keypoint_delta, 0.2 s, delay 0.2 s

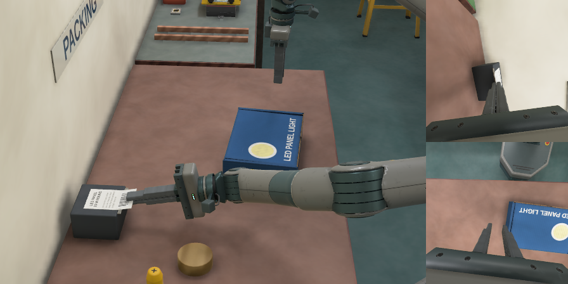R 189 869 1707, 0 100 0, -19 0 -98, 30. L -193 959 1248, -98 20 7, -20 -98 1, 0. Base. Camera 1041, 0 54 84, 100 0 0

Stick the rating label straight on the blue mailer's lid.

R500500500 L500447500502508500501499500 B500500500
